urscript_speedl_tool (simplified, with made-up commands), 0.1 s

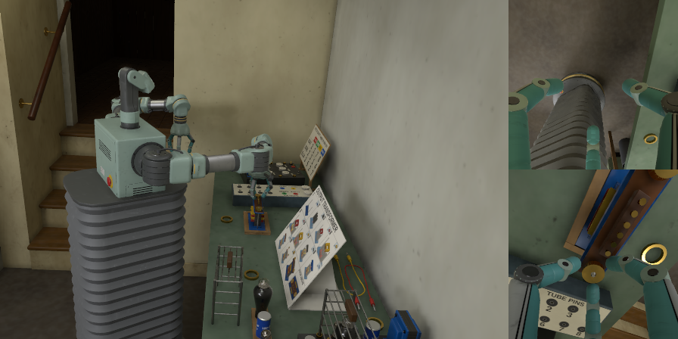R 77 815 1784, 0 100 0, -100 0 -2, 37, tips 0 -26 146, 23 13 146, -23 13 146. L -308 730 2038, 1 100 1, 84 -1 54, 81, tips 0 48 146, 42 -25 146, -42 -24 147. Base. Camera 1779, 3 36 93, 100 -8 0

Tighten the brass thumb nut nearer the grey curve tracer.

right: speedl(in_tool([0.000, 0.000, 0.000, 0.00, 0.00, 0.00]), a=5)
right: rq_move(196)
right: set_thumb([0.000, 0.025, 0.000])
right: set_index([-0.031, -0.022, 0.000])
right: set_middle([0.024, -0.009, 0.001])
left: speedl(in_tool([0.000, 0.000, 0.000, 0.00, 0.00, 0.00]), a=5)
left: rq_move(111)
left: set_thumb([0.000, 0.000, 0.000])
left: set_index([0.000, 0.000, 0.000])
left: set_middle([0.000, 0.000, 0.000])
set_base([0.000, 0.000, 0.00])
